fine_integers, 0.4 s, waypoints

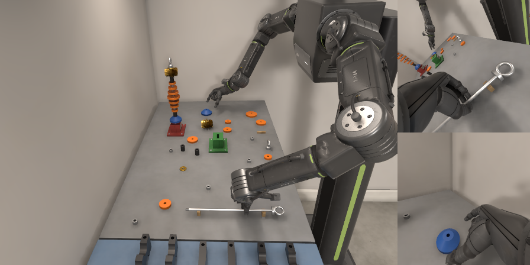R 444 -415 54, 50 29 -82, 50 -87 0, 51, tips 13 -4 104, 13 83 105, 5 37 63, -9 34 55, -18 33 50. L 330 327 25, 0 0 -100, 3 100 0, 8, tips 12 -27 104, 20 -48 105, 5 -47 106, -9 -34 56, -18 -33 50. Base. Camera 412 975 663, 7 -87 -49, -100 -5 -4
44429,-41507,5351,-27589,-7363,-8698,5139,1291,-428,10433,1269,8278,10486,528,3664,6288,-871,3366,5545,-1837,3261,5043,33041,32724,2486,409,31385,11,779,1247,-2689,10413,1976,-4764,10540,546,-4693,10552,-862,-3355,5555,-1828,-3277,5042,0,0,0

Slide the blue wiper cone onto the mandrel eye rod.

44429,-41501,5352,-27691,-7377,-8618,5189,1275,-463,10452,1267,8280,10484,541,3651,6274,-874,3438,5567,-1811,3265,5032,33003,32777,2450,412,31385,8,0,1348,-3495,10248,1919,-4192,10394,458,-4082,10300,-870,-3358,5547,-1728,-3277,4942,4,14,-1
